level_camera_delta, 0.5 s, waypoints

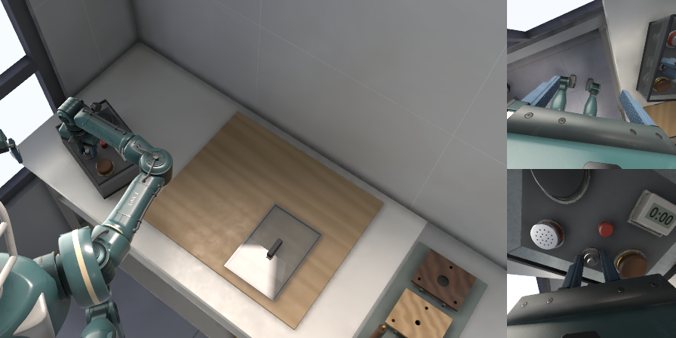R -471 1505 940, -1 100 0, 96 0 -29, 31. L -665 1358 800, 0 100 0, 93 0 36, 110. Base. Camera 2386, 2 86 51, 100 -3 0

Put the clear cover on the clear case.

R506471497500500500500 L500500500 B500500500
